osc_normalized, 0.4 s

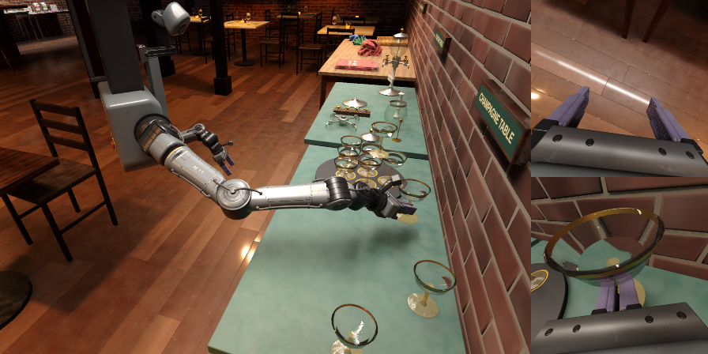R 673 -751 831, 88 -25 -39, -27 -96 0, 9. L 468 254 530, 42 -25 -87, -54 -84 -2, 94. Base. Camera -103 -1234 1450, 40 75 -53, 88 -48 -1

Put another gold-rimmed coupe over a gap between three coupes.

[-0.003, 0.472, 0.348, -0.003, 0.001, 0.212, 0.99, 0.000, 0.000, 0.000, 0.000, 0.000, 0.000, -1.00, 0.000, 0.000, 0.000]
